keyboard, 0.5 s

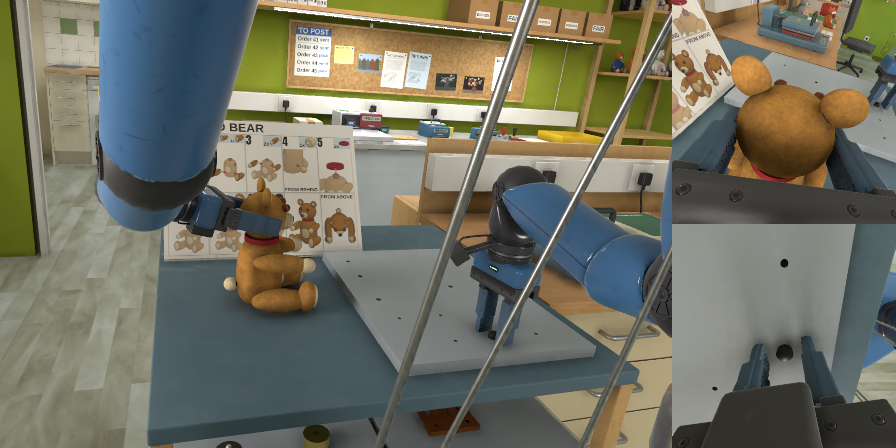R 279 386 722, 0 100 0, 45 0 -89, 35. L -102 266 825, 82 30 48, 50 0 -86, 81. Base. Camera 417, 2 31 95, 100 -8 0

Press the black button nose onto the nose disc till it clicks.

R> a1 r6 x35 L> x10
